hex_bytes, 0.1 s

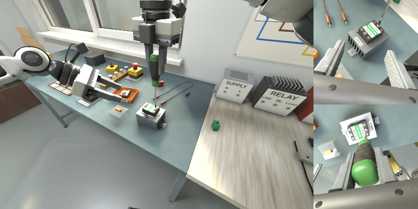R -3 147 324, 0 100 0, 83 0 -56, 29. L -138 234 324, 79 59 20, 24 0 -97, 64. Base. Head 6 42. Camera 398, 0 67 74, 100 0 0

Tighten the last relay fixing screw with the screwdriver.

8077FD8008097FD52DD3F8008008008008008006AA800800800800800
